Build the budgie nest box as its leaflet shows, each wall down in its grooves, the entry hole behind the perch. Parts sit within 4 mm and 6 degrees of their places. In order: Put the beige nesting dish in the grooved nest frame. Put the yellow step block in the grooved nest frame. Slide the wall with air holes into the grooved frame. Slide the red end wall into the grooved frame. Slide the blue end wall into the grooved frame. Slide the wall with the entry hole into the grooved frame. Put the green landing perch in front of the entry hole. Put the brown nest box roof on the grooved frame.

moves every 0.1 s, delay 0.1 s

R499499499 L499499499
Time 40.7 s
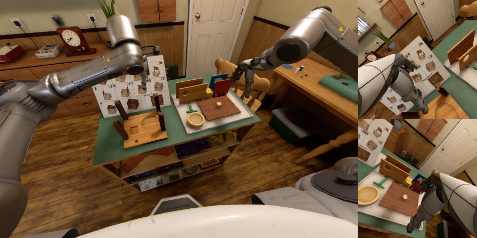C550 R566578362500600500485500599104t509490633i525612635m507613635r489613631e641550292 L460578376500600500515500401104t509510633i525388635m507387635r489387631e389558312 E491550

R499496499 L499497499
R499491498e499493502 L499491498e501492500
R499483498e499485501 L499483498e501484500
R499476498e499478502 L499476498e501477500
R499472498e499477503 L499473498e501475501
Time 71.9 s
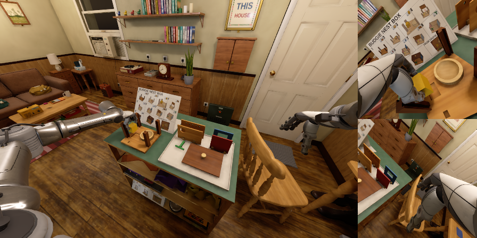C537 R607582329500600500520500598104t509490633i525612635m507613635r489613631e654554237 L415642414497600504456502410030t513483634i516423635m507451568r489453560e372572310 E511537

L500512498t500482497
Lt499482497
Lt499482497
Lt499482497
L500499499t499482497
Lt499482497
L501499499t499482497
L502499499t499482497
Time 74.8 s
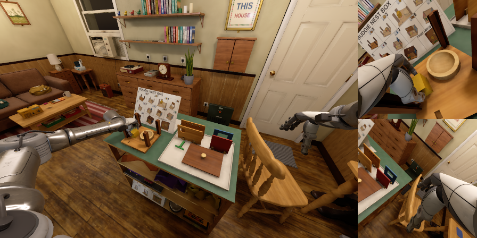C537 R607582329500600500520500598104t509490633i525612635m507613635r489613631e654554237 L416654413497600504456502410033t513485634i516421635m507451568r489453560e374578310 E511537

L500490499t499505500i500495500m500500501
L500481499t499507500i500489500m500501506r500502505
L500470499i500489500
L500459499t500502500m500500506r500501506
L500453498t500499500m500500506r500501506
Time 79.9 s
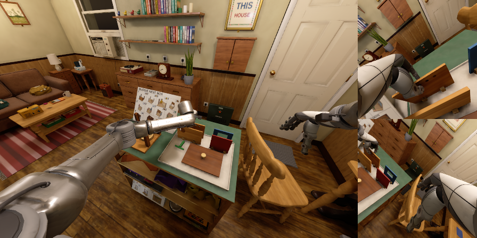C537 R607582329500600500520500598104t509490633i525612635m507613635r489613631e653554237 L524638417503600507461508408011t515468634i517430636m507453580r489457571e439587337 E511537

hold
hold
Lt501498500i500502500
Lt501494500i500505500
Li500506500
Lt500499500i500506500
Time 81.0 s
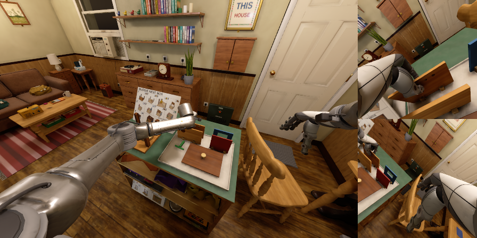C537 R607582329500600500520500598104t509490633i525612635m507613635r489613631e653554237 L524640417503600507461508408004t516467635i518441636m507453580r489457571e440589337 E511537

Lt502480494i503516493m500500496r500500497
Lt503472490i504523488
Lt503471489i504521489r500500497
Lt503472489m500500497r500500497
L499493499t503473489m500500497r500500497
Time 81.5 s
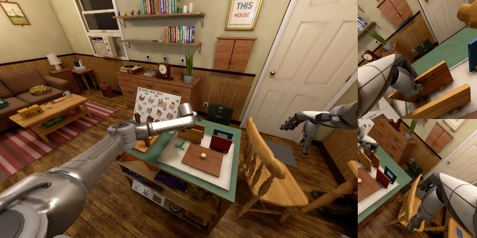C537 R607582329500600500520500598104t509490633i525612635m507613635r489613631e653554237 L524641417503600507461508408000t516463634i519447634m507452577r489457568e440589337 E511537

L499487499t503473489m500500497r500500497
L498480499t503474489i504522488m500500497r500499497e499488504
L498477498t503474490m500500497r500499497e499486505
L499479498t502474490m500500497r500499497e500489504
L499484499t503474490m500500497r500499497e502492503
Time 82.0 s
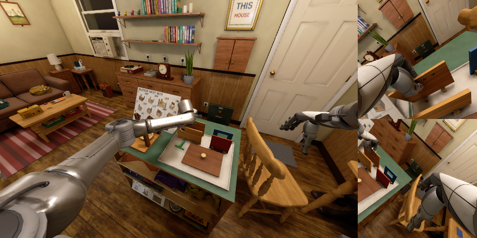C537 R607582329500600500520500598104t509490633i525612635m507613635r489613631e653554237 L524634417504600508461508408000t516462634i519446634m507452572r489456564e438585338 E511537

L499490499t503474490m500500497
Lt503474490m500499497r500499499
Lt503474490r500498499
Lt503474490
L499497499t503474490
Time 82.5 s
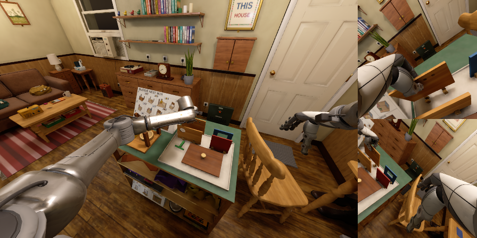C537 R607582329500600500520500598104t509490633i525612635m507613635r489613631e653554237 L524629417503600507461508408000t516462634i519446634m507451568r489454560e438583339 E511537

L499489499t503475490
L497479499t503475490
L493469499t503474490
L486462501t503474489
L473462504t503474489
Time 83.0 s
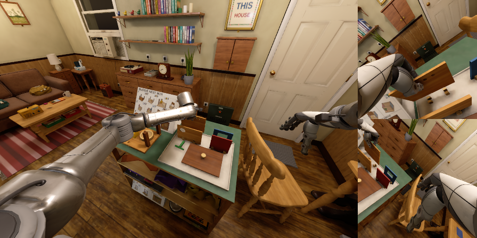C537 R607582328500600500520500598104t509490633i525612635m507613635r489613631e653554237 L523622417504600508461508408000t516462634i519446634m507451567r489453560e436579340 E511537

L460466506499499501500t503474489e473478502
L450472507t503475490e467481499
L445476508t503475490e465485496
L443480508499500500500t503475490e465486494
L443483509498499501500t503475490e468485493
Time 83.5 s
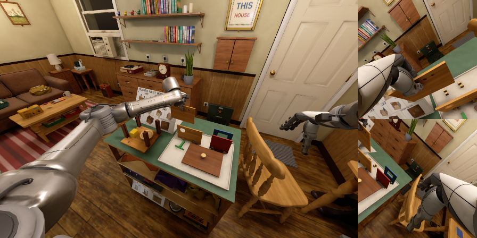C537 R607582329500600500520500598104t509490633i525612635m507613635r489613631e653554237 L502605420503600507462508408000t517462634i519446634m507451567r489453560e419569340 E511537

L443485509t503475490
L442487509t503475490
L441490509499500501500t503475490
L441493509t503475490
L441496509499499501500t503475490
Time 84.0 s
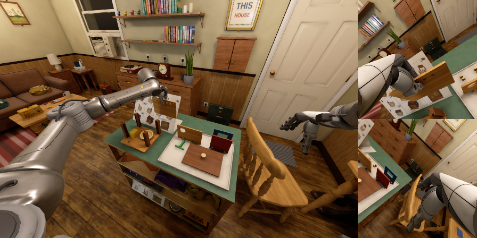C537 R607582329500600500520500598104t509490633i525612635m507613635r489613631e653554237 L471598426501600505462505408000t517462634i519446634m507451567r489453560e401563334 E511537

L442498508t503475490e480493490
L446500508499499500500t503475490e483493490
L452502507t503475490e488495493
L469506504t503475490
L488511501500500501500t503475490
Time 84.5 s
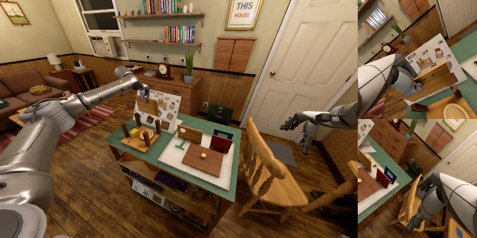C537 R607582329500600500520500598104t509490633i525612635m507613635r489613631e654554237 L442598431501600503463504407000t517462634i519446634m507451567r489453560e390559328 E511537

L497509499t503475490
Lt503475490
Lt503475490
Lt503475490
Lt503475490
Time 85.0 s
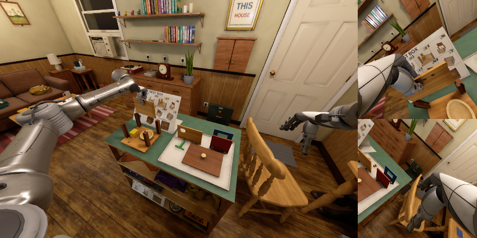C537 R607582329500600500520500598104t509490633i525612635m507613635r489613631e654554237 L438602431500600503463503407000t517462634i519446634m507451567r489453560e388561327 E511537

Lt503475490
L501498499t503475490
Lt503475490
L501499498t503475490
Lt503475490
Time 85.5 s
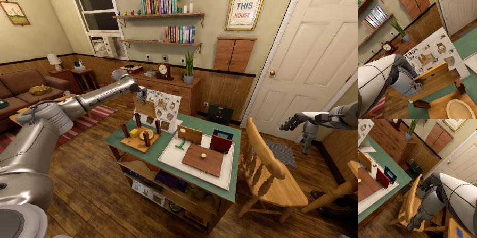C537 R607582329500600500520500598104t509490633i525612635m507613635r489613631e654554237 L439602431500600503463503407000t517462634i519446634m507451567r489453560e389561327 E511537

Lt503475490
Lt503475490
L500500499t503475490
L500504499500499499500t503475490
L500507498t503475490
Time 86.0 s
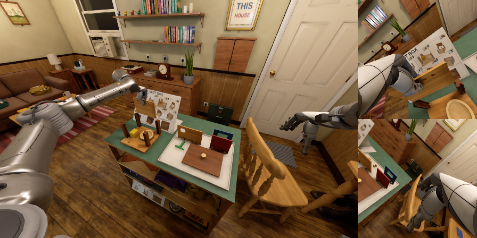C537 R607582329500600500520500598104t509490633i525612635m507613635r489613631e654554237 L439602431500600503463503407000t517462634i519446634m507451567r489453560e389561327 E511537

L500507498500500499500t503475490
L500507499t503475490
L499507499t503475490
L499506499t503475490
Lt503475490
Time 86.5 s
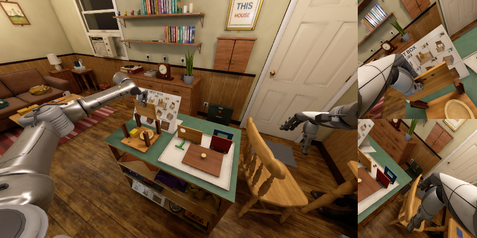C537 R607582329500600500520500598104t509490633i525612635m507613635r489613631e654554237 L439606431501600503464503407000t517462634i519446634m507451567r489453560e389563327 E511537

Lt503475490
Lt503475490
L500498498t503475490
L500503498t503475490
L500513499t503475490
L500523499t503475490
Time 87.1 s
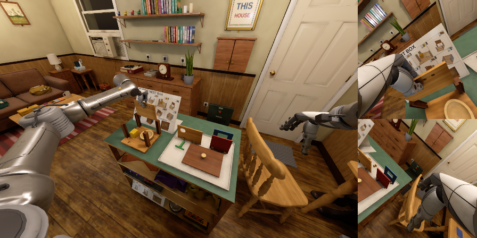C537 R607582329500600500520500598104t509490633i525612635m507613635r489613631e654554237 L439608431501600503464503407000t517462634i519446634m507451567r489453560e389564326 E511537

L500531499t503475490
L500534498t503475490
L500534498t503475490
L500533499501499501500t503475490
L500533498t503475490
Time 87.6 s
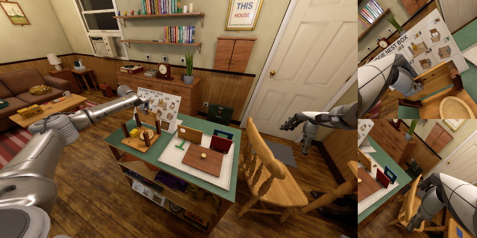C537 R607582329500600500520500598104t509490633i525612635m507613635r489613631e654554237 L439624431501600503464503407000t517462634i519446634m507451567r489453560e390573326 E511537

L500527498t503475490
L500519498t503475489
L500510499t503475489e505503503
Lt503475490
Lt503475490
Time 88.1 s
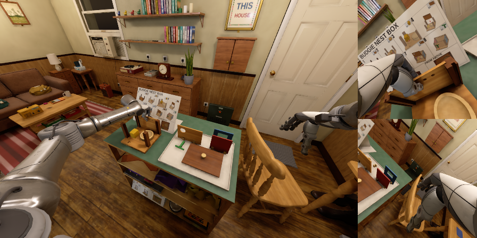C537 R607582329500600500520500598104t509490633i525612635m507613635r489613631e654554237 L439638431500600503464503407000t517462634i519446634m507451567r489453560e392579325 E511537

Lt503475490
Lt503475490
Lt501487496i501512495
Lt500500501i500501500
L500498499t500501500i501499500
Li501499500
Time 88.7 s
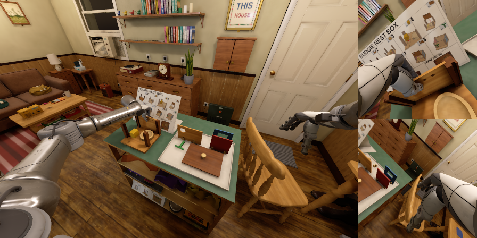C537 R607582329500600500520500598104t509490633i525612635m507613635r489613631e654554237 L439637431500600504464504407000t516463634i518446635m507451567r489453560e392579325 E511537

L500498498t500500499
L500496498t500500499i500499499
L499490499t499504499i499495499m500500501r500500501
L499479499t499508500i498486500m500501506r500502505
L500474499t499506500i497487501m500501504r500503507
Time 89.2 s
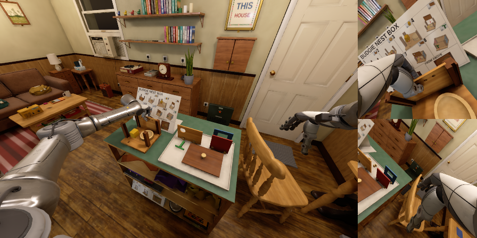C537 R607582329500600500520500598104t509490633i525612635m507613635r489613631e654554237 L439636431500600504464504407002t516465634i519443634m507451568r489453560e392578325 E511537

L500474498t499502500m500501508r500503507
L500481498t500498501i499498501m500499505r500501506
L500491499r500501504
Lm500500502r500500503
Lt500499500m499500502
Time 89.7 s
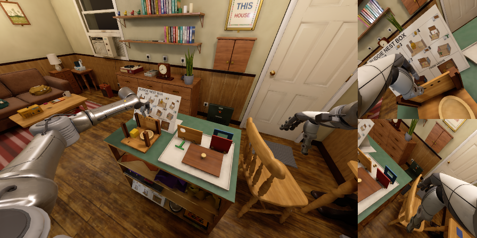C537 R607582329500600500520500598104t509490633i525612635m507613635r489613631e654554237 L439625431500600504464504407012t515469634i516430636m507452576r489456570e390573326 E511537

Lr500500501
L505497496m500500502
L514495492
L527493487
L542490481m500501501
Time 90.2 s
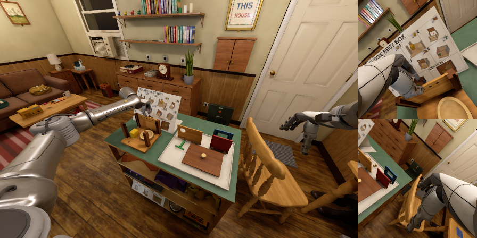C537 R607582329500600500520500598104t509490633i525612635m507613635r489613631e654554237 L442625430501600504464504407011t515468634i517431636m507452579r489457571e390573326 E511537

L552488478501501499500
L555487476e515502509
L555487475
L555487476
L556488476500501499500
